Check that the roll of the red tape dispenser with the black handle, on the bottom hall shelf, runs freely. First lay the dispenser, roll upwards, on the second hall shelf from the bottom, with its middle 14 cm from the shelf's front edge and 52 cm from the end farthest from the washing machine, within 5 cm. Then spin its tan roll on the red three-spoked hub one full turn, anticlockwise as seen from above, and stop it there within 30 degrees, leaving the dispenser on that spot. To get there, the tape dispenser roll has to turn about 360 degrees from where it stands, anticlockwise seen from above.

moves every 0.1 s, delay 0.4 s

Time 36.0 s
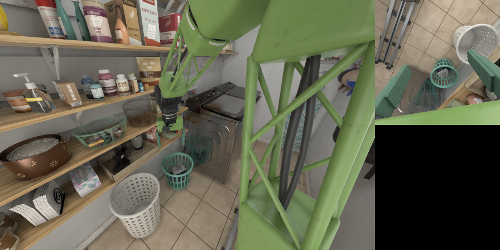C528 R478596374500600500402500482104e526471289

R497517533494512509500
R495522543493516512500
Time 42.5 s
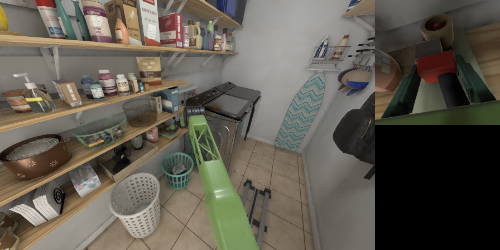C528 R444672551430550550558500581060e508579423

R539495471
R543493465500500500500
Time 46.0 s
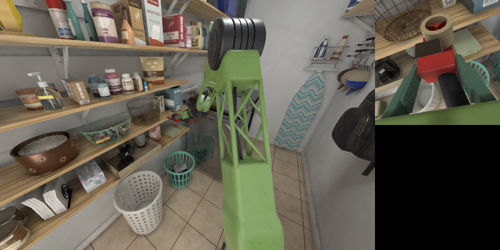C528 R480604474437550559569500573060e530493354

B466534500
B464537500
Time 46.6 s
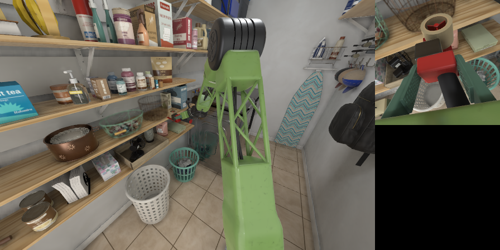C528 R480604474437550559569500573060e531493356

B454547500
B453549500
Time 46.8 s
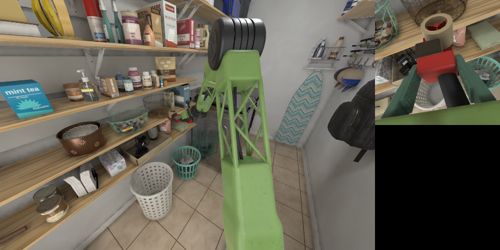C528 R480604474437550559569500573060e531493356

B452550500
B451550500
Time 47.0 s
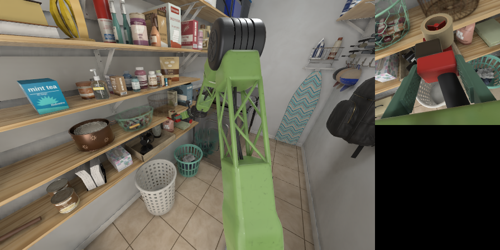C528 R480604474437550559569500573060e531493356

B450552500
B449553500
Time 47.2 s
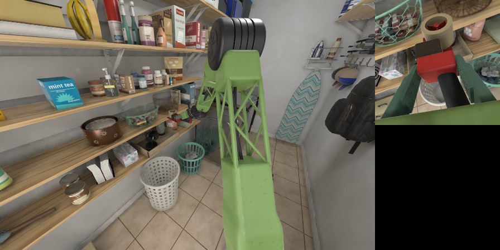C528 R480604474437550559569500573060e532493356

B449553500
B449552500
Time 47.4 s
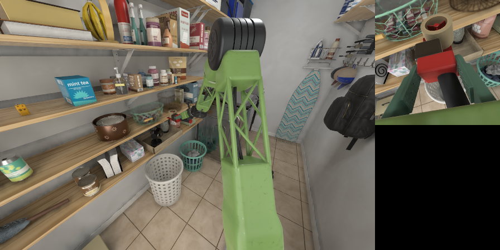C528 R480604474437550559569500573060e532493356

B449552500
B449553500
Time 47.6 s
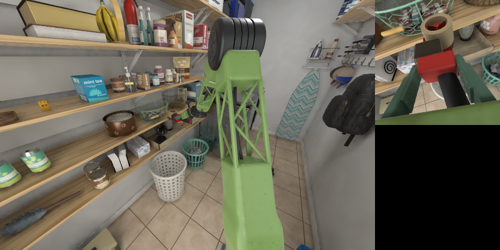C529 R480604474437550559569500573060e532493356

B450552501
B451551501
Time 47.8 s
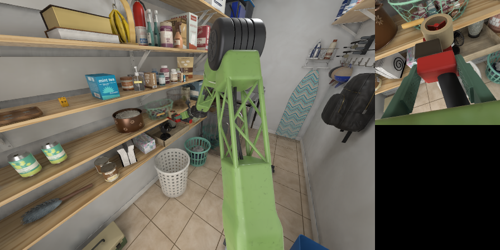C528 R480604474437550559569500573060e532493357

B451550500
B452549499
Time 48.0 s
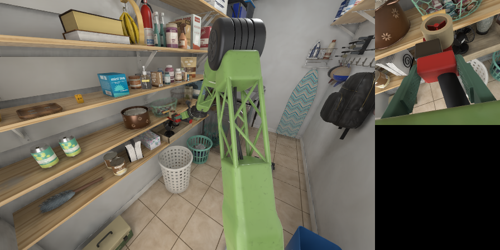C528 R480604474437550559569500573060e532493357

B454548500
B456546500
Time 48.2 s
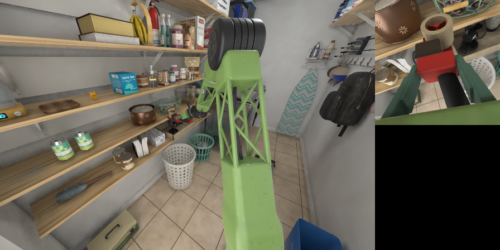C528 R480604474437550559569500573060e532493356

B457544500
B459542500
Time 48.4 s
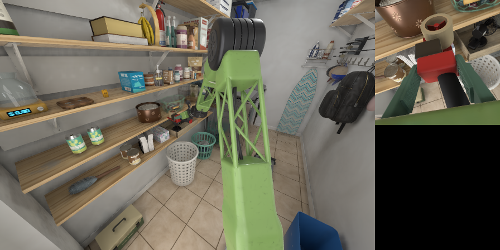C528 R480604474437550559569500573060e532493356

B461540500
B463538500
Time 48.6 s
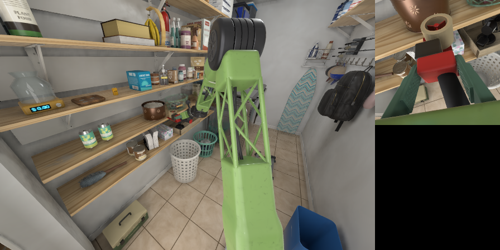C528 R480604474437550559569500573060e532493356

B466536500
B468533500
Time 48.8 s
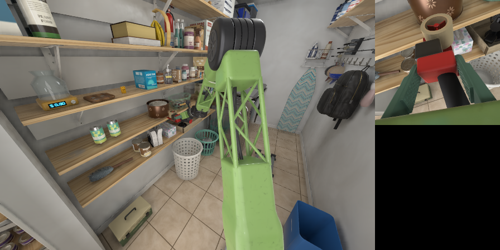C528 R480604474437550559569500573060e531493356

B471530500
B474527500
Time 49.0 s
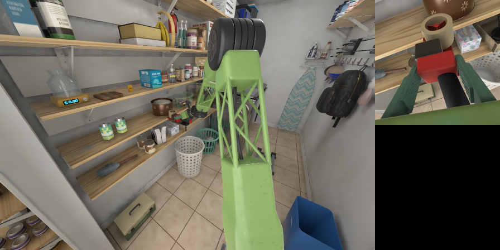C528 R480604474437550559569500573060e531493356

B477524500
B480521500
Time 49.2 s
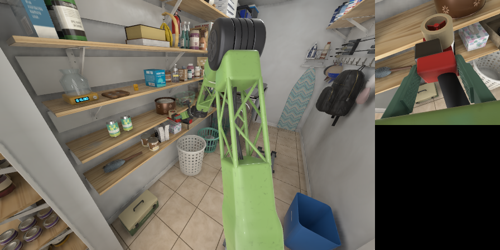C528 R480604474437550559569500573060e531493355

B482517500
B486515500
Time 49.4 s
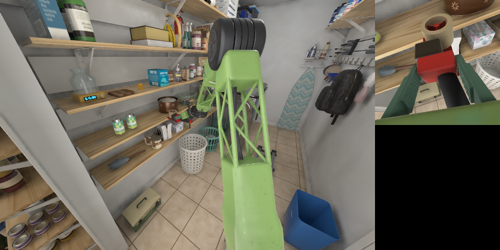C528 R480604474437550560569500573060e531493355

B490512500
B492507500
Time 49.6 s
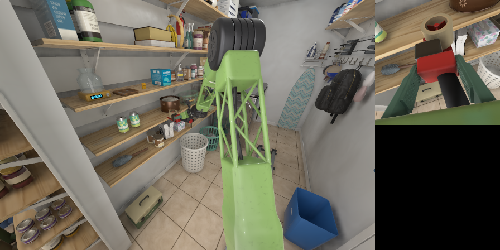C528 R480604474437550560569500573060e531493355

B495504500
hold
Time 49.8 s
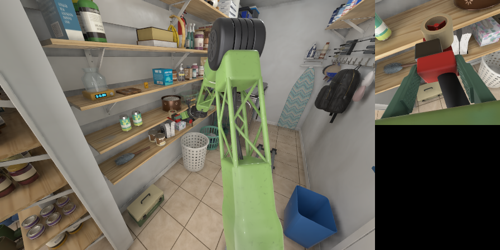C528 R480604475437550560569500573060e530493354

hold
hold
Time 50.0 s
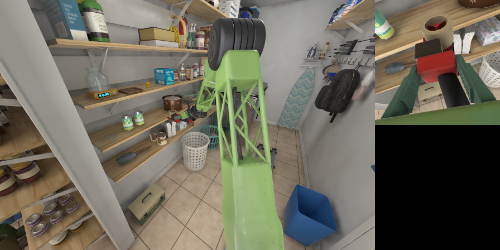C528 R480604474437550559569500573060e530493354

hold
hold
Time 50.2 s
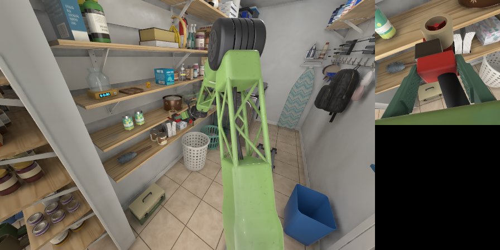C528 R480604474437550559569500573060e530493353

hold
R494500505
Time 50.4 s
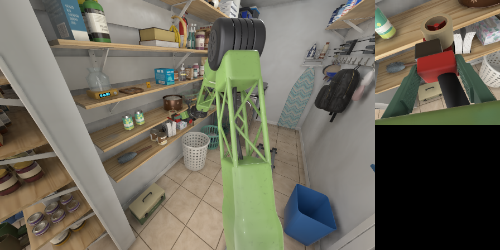C528 R480604474437550559569500573060e529493353

R487500511
R479502518
R472501525
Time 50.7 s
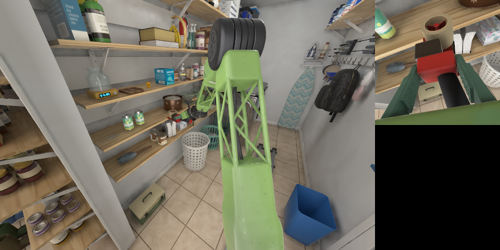C528 R480604474437550559569500573060e530493353

R464503531
R458503535
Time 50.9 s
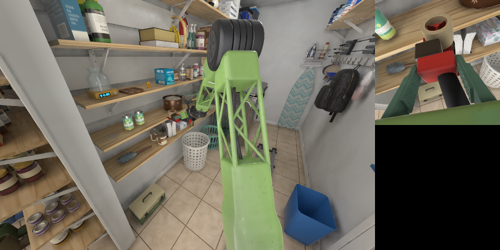C528 R478604476437550559569500573060e529493354

R456503536
R456503535
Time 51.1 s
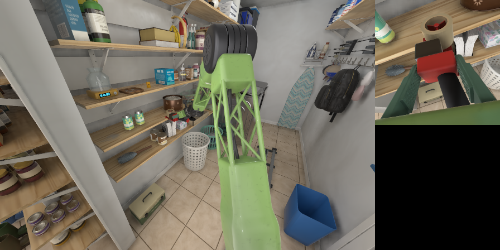C528 R473605481437550559569500573060e526495357

R456502534
R456502532
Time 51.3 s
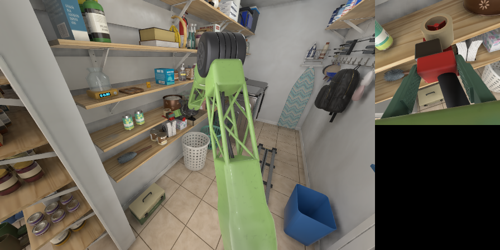C528 R465606488437550559569500573060e522499362

R457503531
R458502530
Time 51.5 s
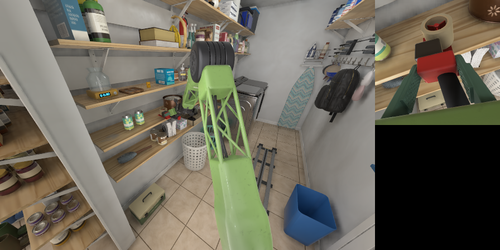C528 R455607496437551559569500573060e517504367

R461502528
R465502525
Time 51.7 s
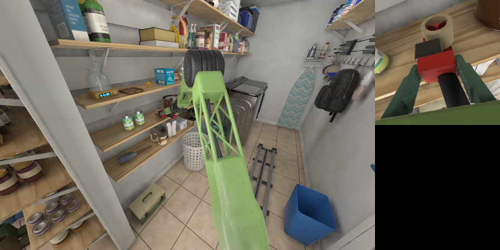C528 R445608504437551559569500573060e511509373

R473504520
R480508514
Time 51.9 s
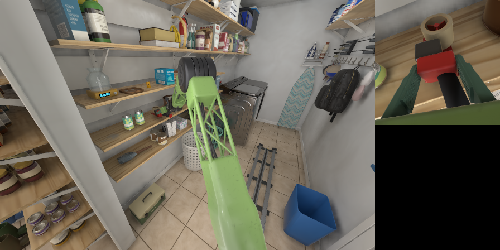C528 R435609511437551559569500573060e506515378

R490510507
R497511503501500500520
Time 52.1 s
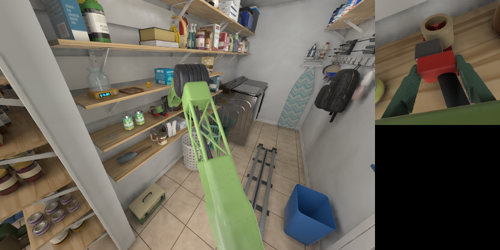C528 R427609516437551559569500573060e501520382

R500506501
hold
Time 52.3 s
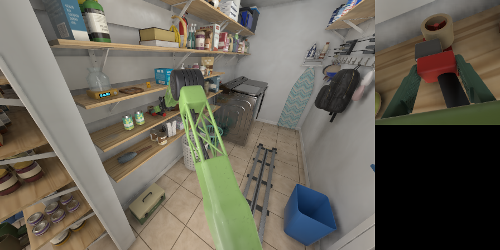C528 R421611520437550559569500573060e497525386

hold
R500499500
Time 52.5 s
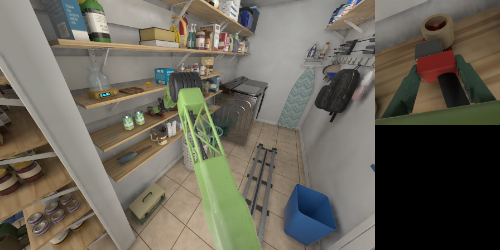C528 R420614522437550559569500573060e495528388

R500493500
R500485500
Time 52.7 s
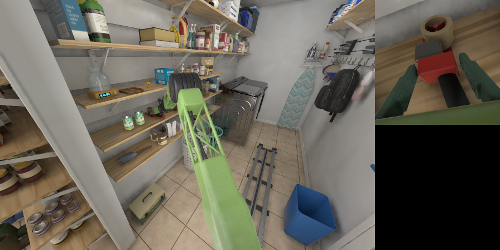C528 R420615522437550560569500573079e494529388

R500478501501499500500
R499476502502497500500
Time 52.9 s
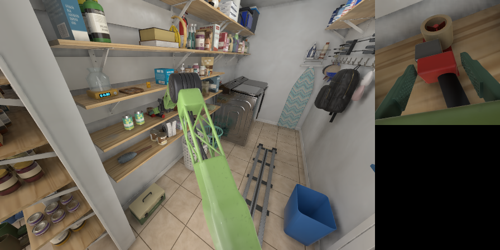C528 R420615522437550560569500573080e494529388

R497482505505494500500
R496491508507492500500
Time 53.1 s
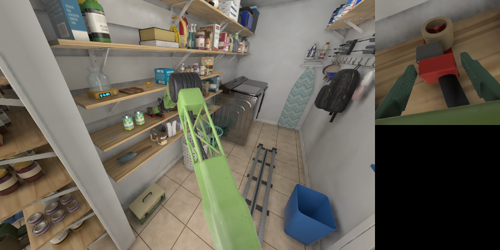C528 R419613522437550560569500573080e495528388

R495497510509490499500
R495496509509490499460
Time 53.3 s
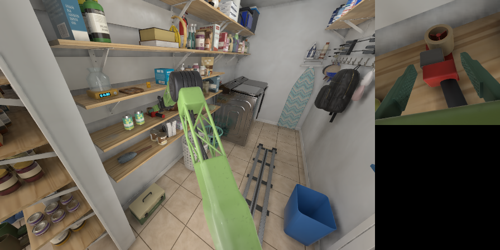C528 R419608522436549559568499573080e495527387

R495497507507492500460
R496499505505494500460
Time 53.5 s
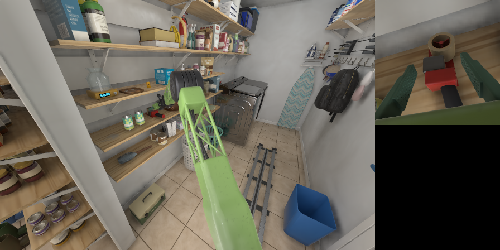C528 R419604524434547558564495577080e496527387

R499498502503497500460
R500498501501499500460
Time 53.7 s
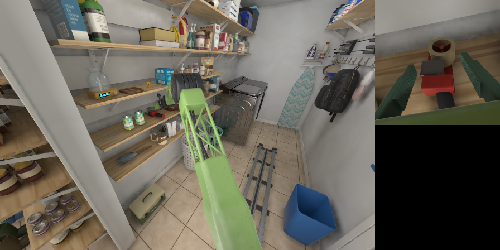C528 R418603526430544556558489581080e496529389

R500500500500500500462
hold
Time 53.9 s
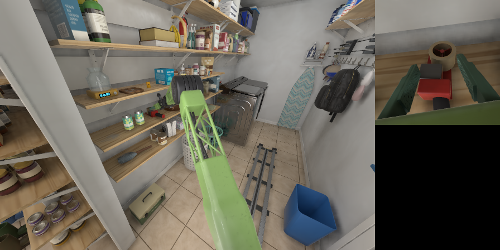C528 R417603527427541554553485584060e497532392

hold
hold
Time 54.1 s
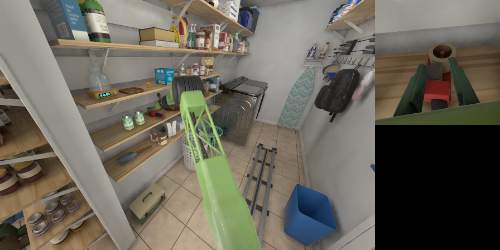C528 R416602527426541553552484584031e497532393

hold
R493501504
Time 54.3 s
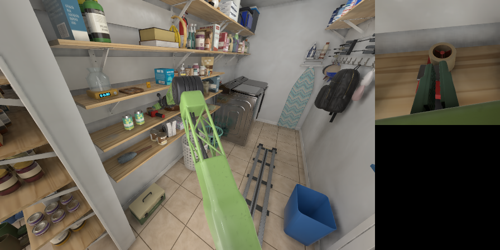C528 R416603527426541553552484584002e497533393

R485503507
R478507510
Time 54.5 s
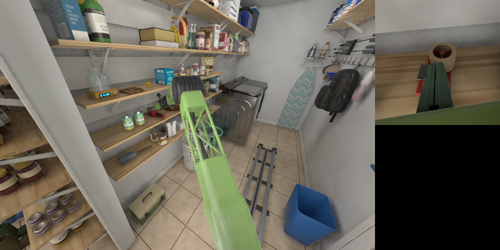C528 R416603527426541553552484584000e497532392

R475505512
R474506512
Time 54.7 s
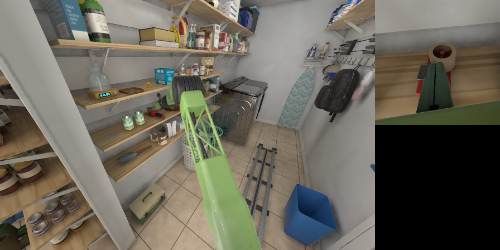C528 R416603528426541553552484584000e497532393

R478507510
R486507507
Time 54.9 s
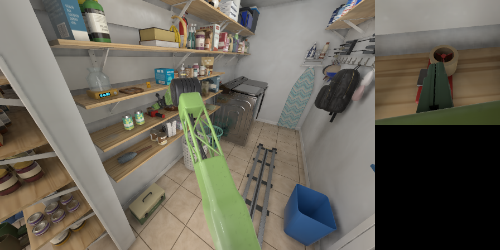C528 R412604530426541553552484584000e495535394

R493510503
R497509501
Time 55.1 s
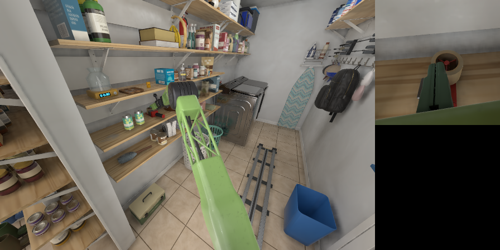C528 R406605532426541553551484584000e492539396

R500507500
R502506500
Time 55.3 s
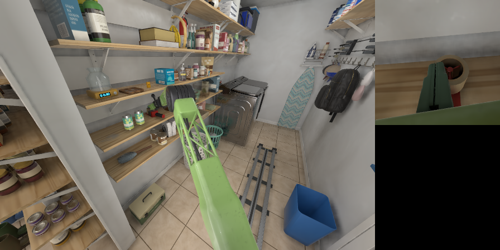C528 R402607534426541553551484584000e489543398

R505506500
R508506500
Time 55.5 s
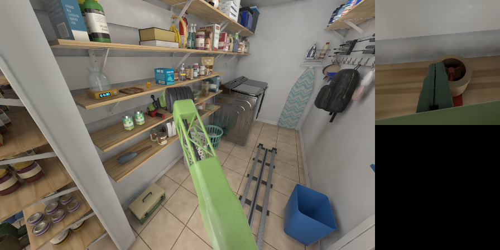C528 R401609535426541553552484584000e487545399

R510506501
R512506504
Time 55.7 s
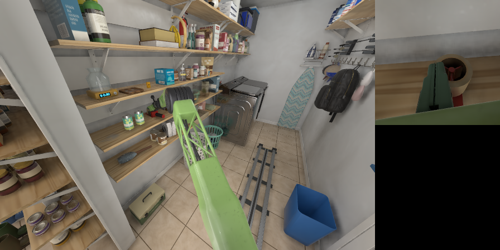C528 R401609535426540554552484584000e487546400

R513506507
R512506511
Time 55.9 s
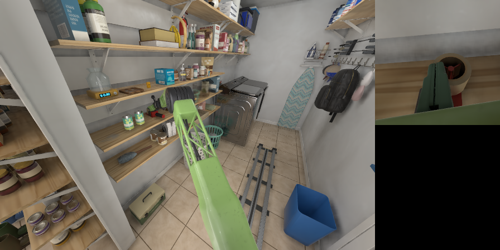C528 R402609535426540554552484584000e488545400

R510506514
R507506516
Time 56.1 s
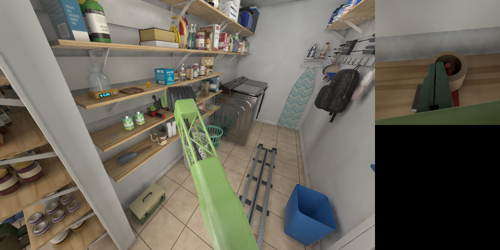C528 R404609535425540553552484584000e489545400

R504506516
R500506516
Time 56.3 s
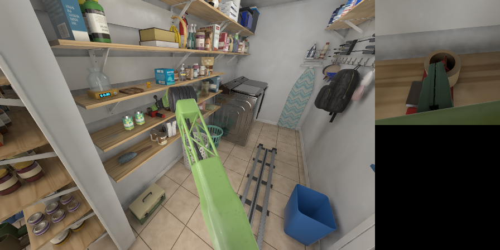C528 R407609537425540553551484584000e491545400

R496506516
R493506515
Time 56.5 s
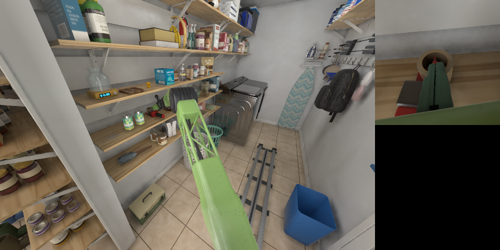C528 R409609539425540553552484584000e492546402

R490506514
R487506511
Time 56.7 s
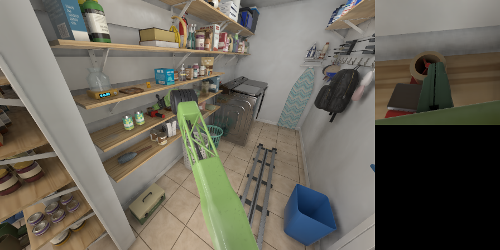C528 R410609543425540553551484584000e492549404

R485506508
R484506504
